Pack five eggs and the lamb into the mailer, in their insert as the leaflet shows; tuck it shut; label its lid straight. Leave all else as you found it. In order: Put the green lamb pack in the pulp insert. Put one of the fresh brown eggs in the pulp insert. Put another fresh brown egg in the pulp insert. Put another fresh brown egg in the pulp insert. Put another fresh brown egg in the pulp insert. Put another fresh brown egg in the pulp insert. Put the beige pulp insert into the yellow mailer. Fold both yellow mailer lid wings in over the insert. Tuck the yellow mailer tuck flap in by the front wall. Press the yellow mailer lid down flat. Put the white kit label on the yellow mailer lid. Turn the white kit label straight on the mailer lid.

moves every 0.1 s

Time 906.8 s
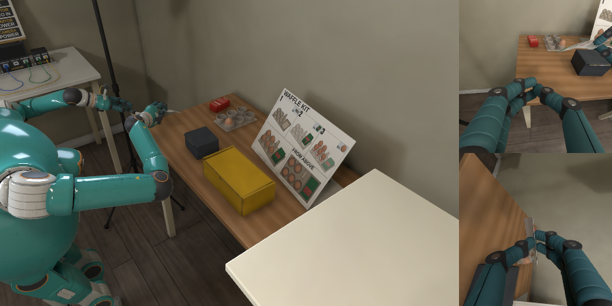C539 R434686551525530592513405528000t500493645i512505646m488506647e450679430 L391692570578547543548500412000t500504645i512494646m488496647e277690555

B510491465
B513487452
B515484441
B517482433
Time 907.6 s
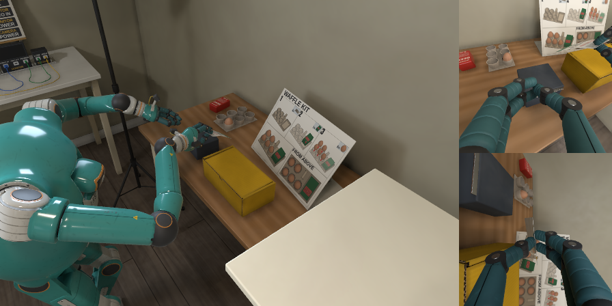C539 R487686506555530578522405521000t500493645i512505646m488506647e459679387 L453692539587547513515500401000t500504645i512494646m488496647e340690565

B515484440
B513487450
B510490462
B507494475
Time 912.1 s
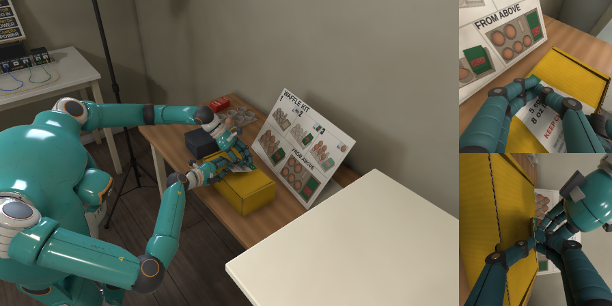C539 R504700476567530568525405518000t500492645i512505646m488506646e453688363 L520700485566571475464500407000t500504645i512494646m488496647e422683539

L500501501
L500502501
L500504500
L500504500
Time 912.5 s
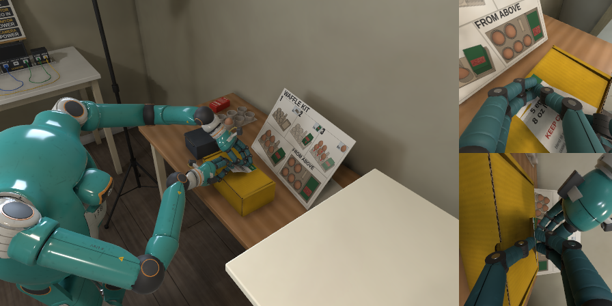C539 R504700476567530568525405518000t500492645i512505646m488506646e453688363 L520701485566570475465500406000t500504645i512494646m488496646e422683539

L500505499
hold
L501505500
L503505502
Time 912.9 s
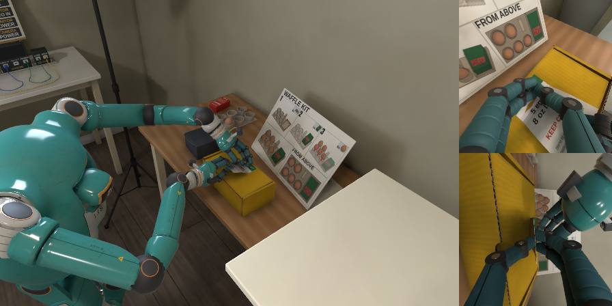C539 R503700476567530568525405518000t500492645i512505647m488505646e453688363 L521701486567570475464500407000t500504645i512494646m488497645e422683539

Ri500493497m500495498 L505505503
R500499500 L507504505
L508504505
L508504505
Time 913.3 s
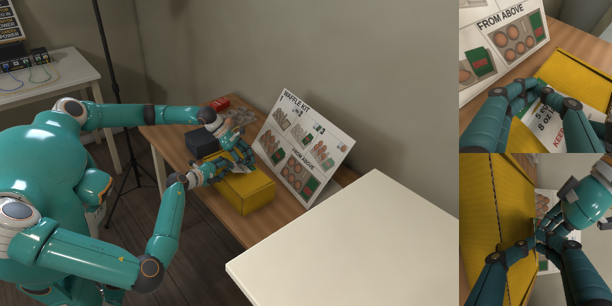C539 R503700476567530568525405518000t500492645i512505647m488505646e453688363 L523701487566570474464500407000t500505645i512494646m488499645e423683539

L506504504m500499501
L505504504t500498499
L502505502m500498501
L498505499
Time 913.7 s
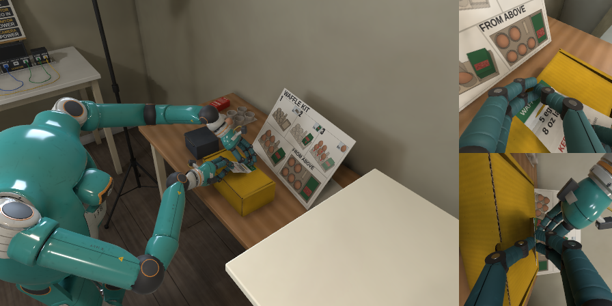C539 R504700476567530568525405518000t500492645i512505647m488505646e453688363 L524701488567570474464500407000t500505645i512494646m488499645e423682538

L496505498
L494505497
L494505497
hold
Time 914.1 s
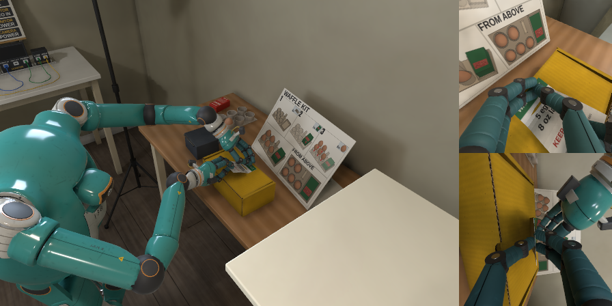C539 R503700476567530568525405518000t500492645i512505647m488505646e453688363 L523701487567570475465500407000t500505645i512494646m488496646e422683539

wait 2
L499506500
L499508500
L498509500
L498509499
L498510499
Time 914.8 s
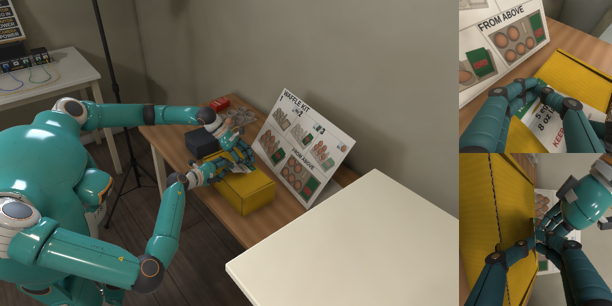C539 R503700476567530568525405518000t500492645i512505647m488505646e453688363 L523701487567569475465500407000t500505645i512494646m488496645e422683539

Ri500492496m500496498 L498511499
hold
hold
R500499500t500503499i500496498m500498499
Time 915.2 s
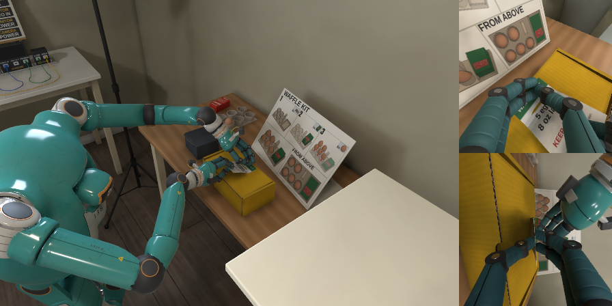C539 R503700476567530568525405518000t500492645i512505646m488505646e453688363 L523701487568569475465500407000t500505645i512494646m488496645e422683539

R500497500t500500501i500500501m500499500
R500496500t500498500i500502500m500502500
R500496500t500497500i500503500m500503500
R499497499t500496499i500504499m500505500
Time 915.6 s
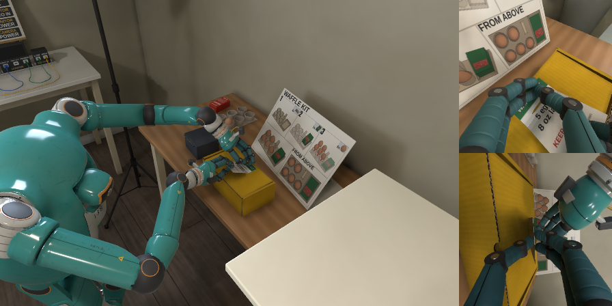C539 R503699476567530568525405518000t500489646i512507647m488506646e453688363 L523701487568569475465500407000t500504645i512494646m488496645e422683539

R498498499t500494499i500508500m500508500
R497498498t500495499 Lt500498499
R496498497t500496499m500505500e502497497
R496498497 L498511500m500501501
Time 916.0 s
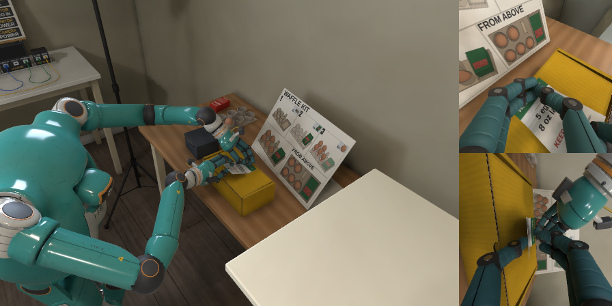C539 R503698475567530567525405518017t500479646i512514647m488514646e454687362 L523701487567569475464500407000t500504645i512494646m488497645e422683539

R496498497 L499511500
R497498497t500503498 Lt500498499
R496499498t500505498 Lt500498499
Rt500506498 Lm500498502
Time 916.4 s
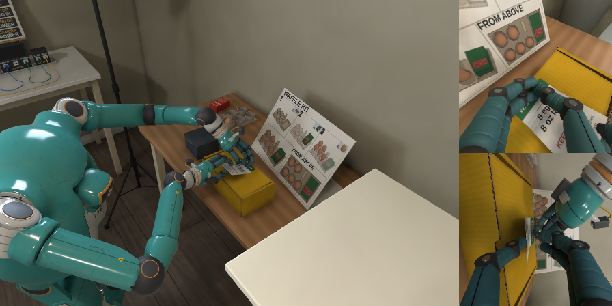C539 R502698475567530567525405518020t500477646i512515647m488515646e454687361 L523702487567570474464500407000t500505645i512494646m488499644e422683539

Rt500507498 Lt500498499
Rt500507498
Rt500507498 Lm500497502
R498499498t500507498 Lt500498499
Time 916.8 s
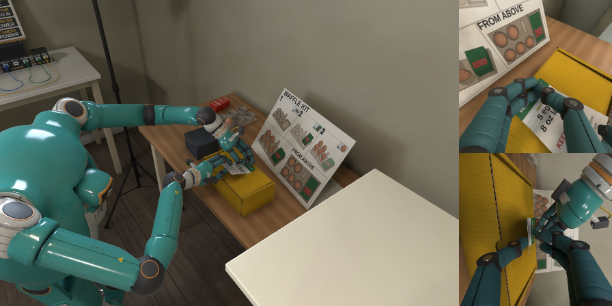C539 R501698475567530567525405518017t500481646i512515647m488515646e454687361 L522702487567570474464500407000t500506645i512494646m488499644e422683539

R497499498
R497499497 Lt500499499
R496499497t500506497
R496499497 L500511500
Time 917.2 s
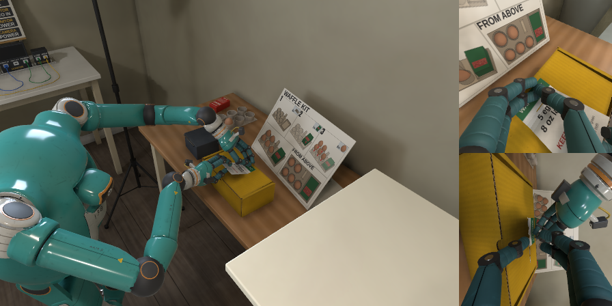C539 R501698474567530567525405518016t500482646i512515647m488515646e453688361 L522702487567570474464500407000t500506645i512494646m488500643e422683539

L500511500m500496503
hold
Lm500495503
R498499499
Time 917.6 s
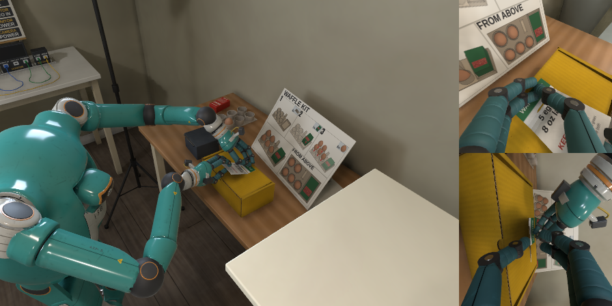C539 R500698474567530567525405518015t500483645i512515647m488515646e453688360 L522702487567570474464500407000t500506645i512494646m488500643e422683539

Lt500499499
R497499499t500504498 L500511500m500495503
R496498498t500502499
R498500497t500498502 Lm500495503
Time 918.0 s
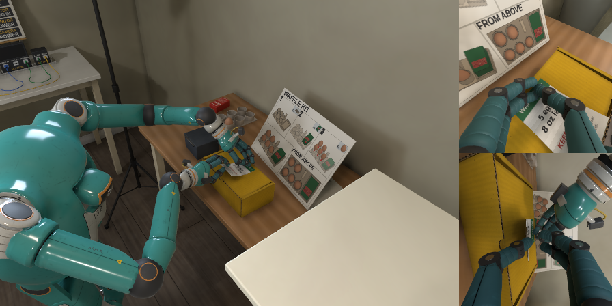C539 R499697473567530568525405518011t500487643i512515647m488515646e453688360 L522702487567570474464500407000t500507644i512494646m488499643e422684539

R499501498 L500512500
R499501498
R499501498
R498501498
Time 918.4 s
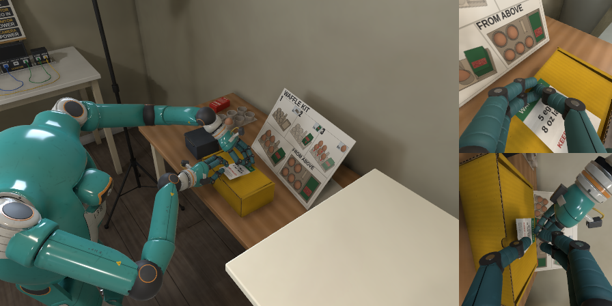C539 R498697472567530568525405518013t500484645i512515647m488515646e453688359 L522702487567569474464500407000t500507644i512494646m488499643e422684539

R497501497 L500512501
R492500494
R487499490
R486499486 Lt500500499
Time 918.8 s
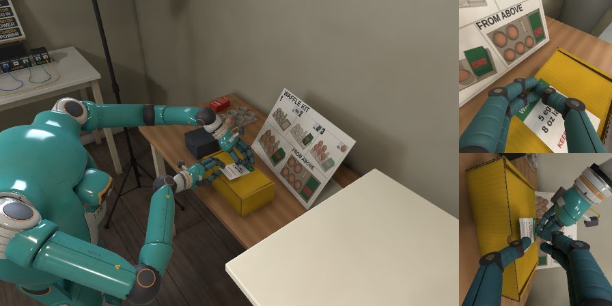C539 R494697469567530568525405518013t500484645i512515647m488515646e452689356 L522702487567569474464500407000t500507644i512494646m488499643e422684539

R488498483e497499482 Lm500494504
R492497475e496495474
R494496467e493493467
R495495465 Lt500499500
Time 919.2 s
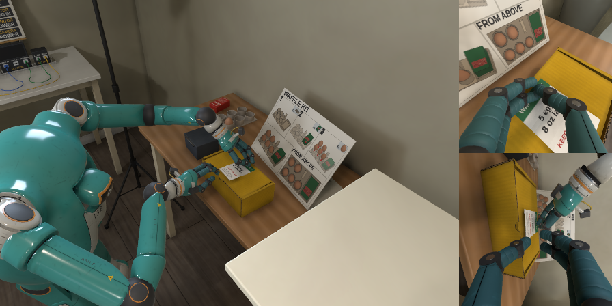C539 R490695459567530568525405518013t500484645i512515647m488515646e450688345 L522702487567569474464500407000t500507643i512494646m488500642e422684539

R496496469
R499498482
hold
Lm500494503
